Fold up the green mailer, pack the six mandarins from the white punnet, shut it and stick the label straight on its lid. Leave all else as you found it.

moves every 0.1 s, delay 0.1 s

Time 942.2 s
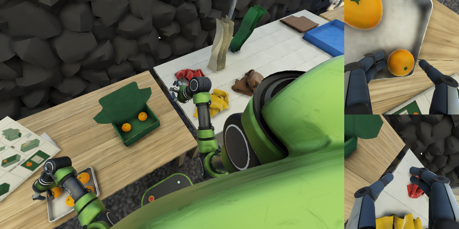C560 R503661384462555574532432566034t500474646i512525646m488525647e540655276 L348708253476593473423465446073t500546645i512455647m488457646e439655221 E471560

Lt500489500i500511500m500511501
Lt500488500i500512500m500512501
Lt500488500i500512500m500512500
Lt500488500i500512500m500512500
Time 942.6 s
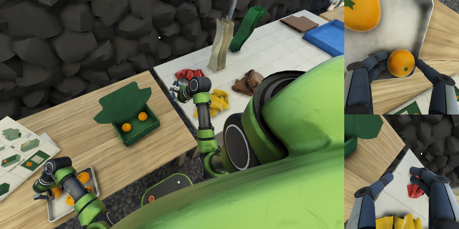C560 R503661384462555574532432566034t500474646i512525646m488525647e540655276 L348708252476593472423465447054t500537645i512464647m488466647e440655221 E471560

Lt500499500i500504500m500501500
Lt500496499i500501499m500504499
Lt500492498i500503498m500507498
Lt500489497i500505498m500508498
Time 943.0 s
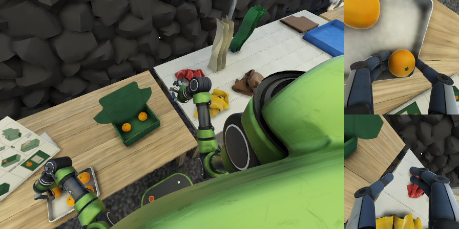C560 R503661384462555574532432566034t500474646i512525646m488525647e540655276 L348708252476593472423464447050t500535646i512468647m488467647e440655221 E471560

Lt500490498
Lt500490498i500506499m500510498
L501487500i500507499
L502473501
